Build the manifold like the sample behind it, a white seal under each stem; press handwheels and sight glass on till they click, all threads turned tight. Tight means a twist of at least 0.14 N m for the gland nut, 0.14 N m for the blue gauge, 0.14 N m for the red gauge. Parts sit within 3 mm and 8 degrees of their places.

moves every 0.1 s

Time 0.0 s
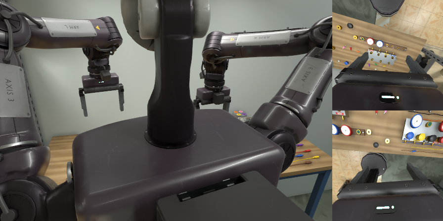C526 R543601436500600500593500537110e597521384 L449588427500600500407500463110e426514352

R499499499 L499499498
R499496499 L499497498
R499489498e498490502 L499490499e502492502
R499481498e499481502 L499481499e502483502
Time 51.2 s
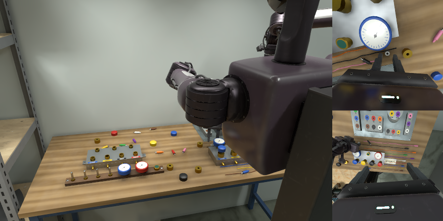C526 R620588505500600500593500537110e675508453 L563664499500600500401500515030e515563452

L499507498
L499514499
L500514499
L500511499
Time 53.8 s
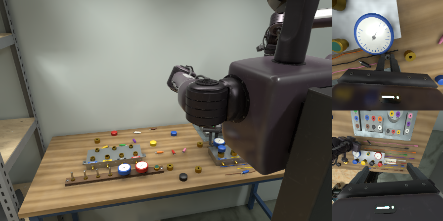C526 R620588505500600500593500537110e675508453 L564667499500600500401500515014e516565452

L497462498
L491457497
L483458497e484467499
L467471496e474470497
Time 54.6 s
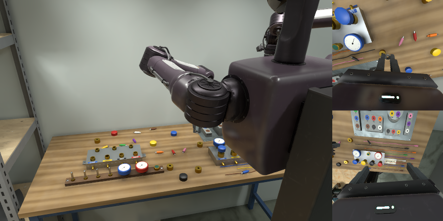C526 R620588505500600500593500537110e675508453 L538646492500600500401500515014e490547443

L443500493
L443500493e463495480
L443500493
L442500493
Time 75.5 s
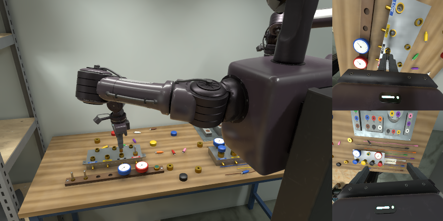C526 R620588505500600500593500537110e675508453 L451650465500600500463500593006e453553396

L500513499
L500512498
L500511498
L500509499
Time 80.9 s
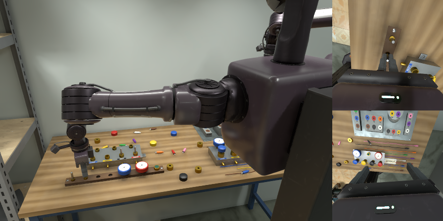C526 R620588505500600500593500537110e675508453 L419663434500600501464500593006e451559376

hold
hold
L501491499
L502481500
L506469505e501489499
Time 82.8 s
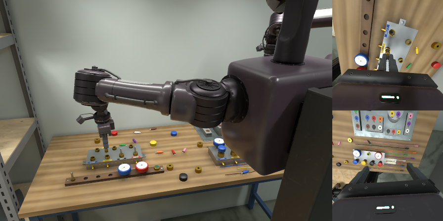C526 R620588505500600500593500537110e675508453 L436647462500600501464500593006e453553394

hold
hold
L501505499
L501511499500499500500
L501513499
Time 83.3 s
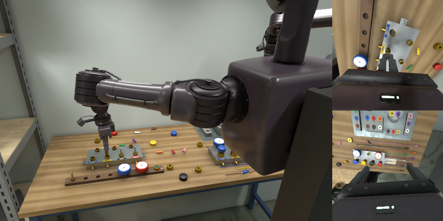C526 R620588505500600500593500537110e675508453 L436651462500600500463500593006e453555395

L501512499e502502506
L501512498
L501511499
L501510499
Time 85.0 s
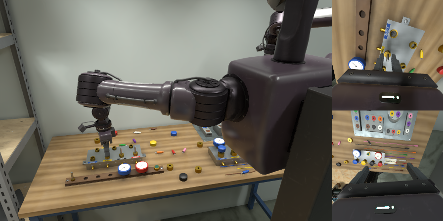C526 R620588505500600500593500537110e675507453 L436657462500600500463500593021e453556396

hold
L501492499
L500484498
L497475495
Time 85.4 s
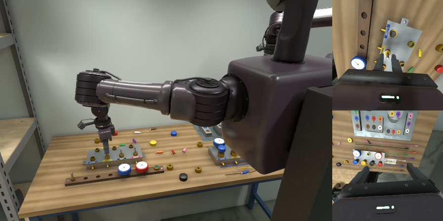C526 R620588505500600500593500537110e675507453 L435652462500600500463500593021e453555395

L491470491
L477478482
L465491474
L457500468
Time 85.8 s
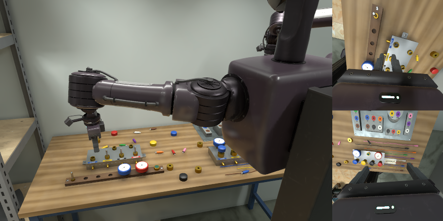C526 R620588505500600500593500537110e675507453 L425645451500600500463500593021e451553387

L455502466
L456503467
L461504470
L472511477e500502496
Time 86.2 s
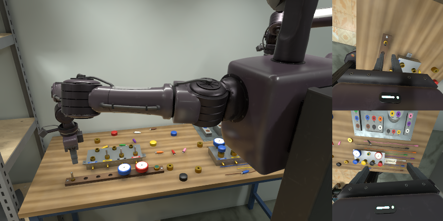C526 R620588505500600500593500537110e675507454 L409647434501600500463500593021e451555378

L484518486e501501504
L493516494e502504507
L499511498
L501505499
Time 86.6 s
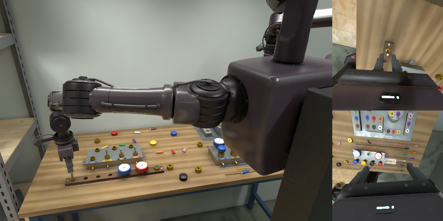C526 R620588505500600500593500537110e675508453 L407654432501600500463500593021e451556379

hold
hold
hold
hold
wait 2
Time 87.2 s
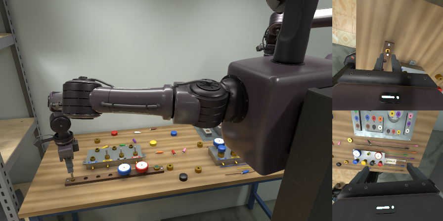C526 R620588505500600500593500537110e675508453 L407654432500600500463500593021e451556379

L502504499
L502509500
L502514500
L501517500
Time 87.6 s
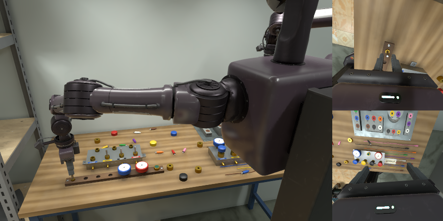C526 R620588505500600500593500537110e675508453 L407658432500600500463500593021e451557380

L501514498e501509506
L501508499e501508504
L501503499
hold
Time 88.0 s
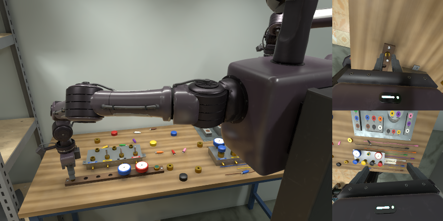C526 R620588505500600500593500537110e675508453 L407663432500600500463500593021e451560381

L501498499500501500478
hold
hold
hold
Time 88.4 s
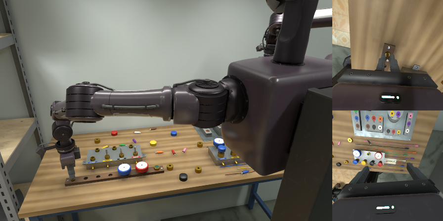C526 R620588505500600500593500537110e675508453 L407663432501600500464500593007e451560382

hold
hold
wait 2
L502492499
L502483500
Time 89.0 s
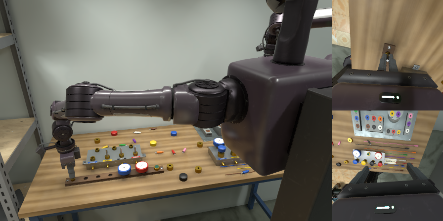C526 R620588505500600500593500537110e675508453 L407662432500600500464500593006e451560381

L505470505
L511461511
L521463524
L529472536
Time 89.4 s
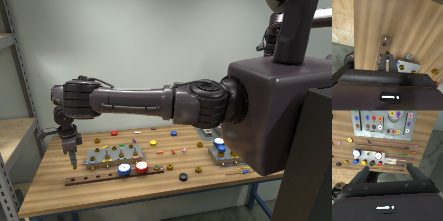C526 R620588505500600500593500537110e675508453 L410648439500600501464500593006e451555381

L531480540
L528487537
L522498527
L515509516
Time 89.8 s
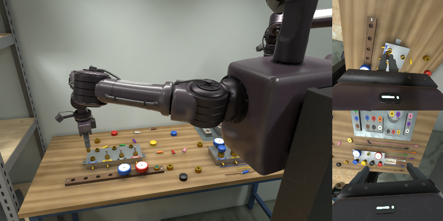C526 R620588506500600500593500537110e675508453 L419643457500600500464500593006e453554394

L507513507
L502511501
L501505499
hold
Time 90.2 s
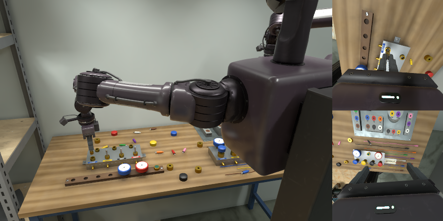C526 R620588505500600500593500537110e675508453 L420647459501600500464500593006e453556396

L501499499
hold
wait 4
L501504499
L501510499
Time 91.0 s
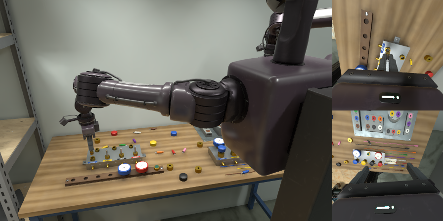C526 R620588505500600500593500537110e675508453 L420648459501600500464500593006e453556397

L501513499e503503507
L500512499501499501500
L500511499
L501511498500500500500
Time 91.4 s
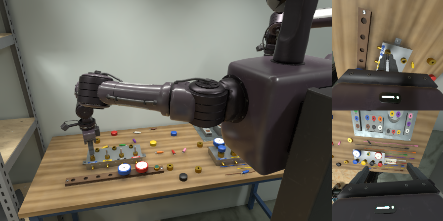C526 R620588505500600500593500537110e675508453 L420654459500600500463500593006e453558398

L501510499
L501508499
hold
hold
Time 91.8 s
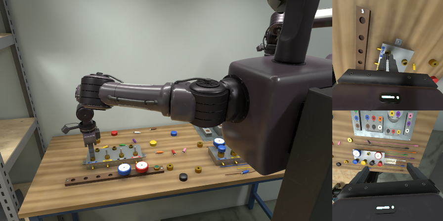C526 R620588505500600500593500537110e675508453 L420657459500600500463500593006e454559399

hold
L501502499
L501499499500500500515
hold
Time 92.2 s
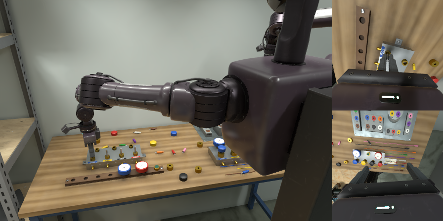C526 R620588505500600500593500537110e675508453 L420657459500600500463500593006e454559399

hold
hold
hold
hold
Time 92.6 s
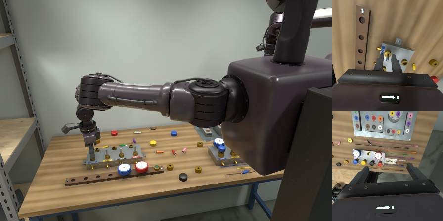C526 R620588505500600500593500537110e675508453 L420657459500600500463500593021e454559398

hold
hold
L501492499
L502483499500500500522
L506474499
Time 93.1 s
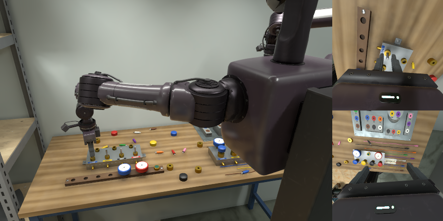C526 R620588505500600500593500537110e675508453 L420653459500600500463500593021e453558397

L514470501
L531479503
L547491505
L555499506e502498505
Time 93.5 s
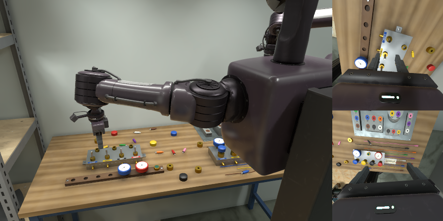C526 R620588505500600500593500537110e675508453 L432645463500600500463500593043e453554395

L558503507e505498511
L559504507e507500515
L559503506e510496519
L558503506e513495523
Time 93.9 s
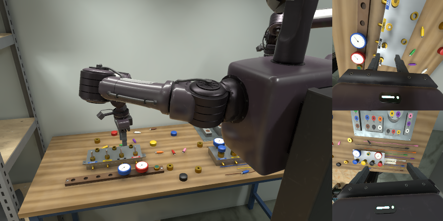C526 R620588505500600500593500537110e675508453 L457647471500600500463500593043e455553401

L558503507e515499525
L559504507e517503527
L559503506e520504528
L558503506e525503530
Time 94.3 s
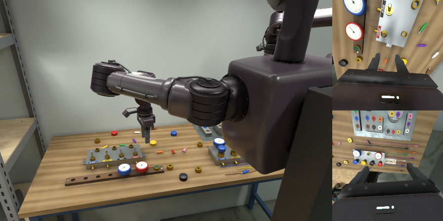C526 R620588505500600500593500537110e675507453 L482648479500600500463500593043e460553413

L558504506e529496531
L558503507e532496531
L558503507e535502530
L558504506
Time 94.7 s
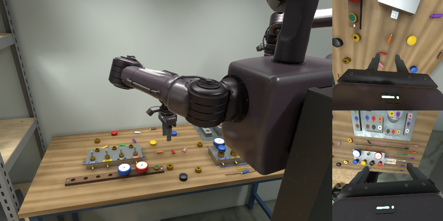C526 R620588505500600500593500537110e675508453 L507650487500600500463500593043e471553428

L557503507
L557503507
L557503506e547502521
L554504505e550495518
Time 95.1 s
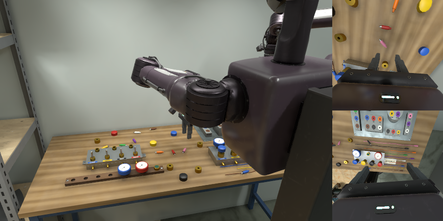C526 R620588505500600500593500537110e675508453 L532652495500600500463500593043e488555442

L548504506501500500500
L535512504
L520520501
L508517500
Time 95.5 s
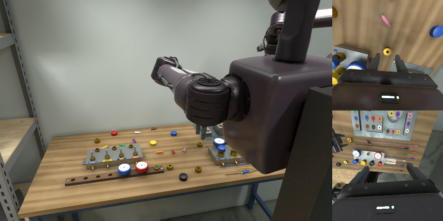C526 R621588505500600500593500537110e675507453 L547657500499600500463500593043e502558449

L501512499
hold
L499501499
hold
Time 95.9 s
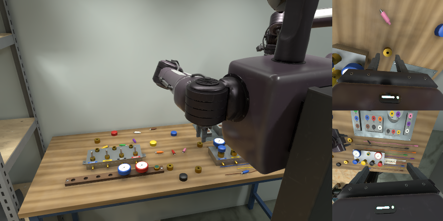C526 R620588505500600500593500537110e675507453 L548661500500600500463500593043e503560449

hold
hold
hold
L498499498
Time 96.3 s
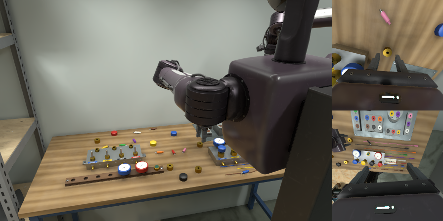C526 R620588505500600500593500537110e675507453 L548661500500600500463500593043e503560449

L497499498
hold
hold
hold
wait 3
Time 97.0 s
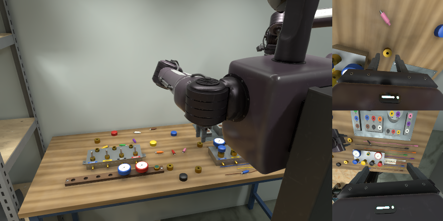C526 R620588505500600500593500537110e675507453 L547661500500600500463500593043e503560449

L499503498500495500500
L499507498500489500500
L499513499500484500500
L499518499500483500500
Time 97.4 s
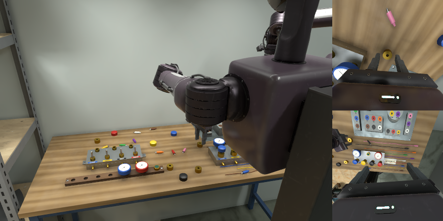C526 R620588505500600500593500537110e675507453 L547665500500600500447500585043e503564449

L499517499500489499500
L499512499500496499480
L499505498
hold
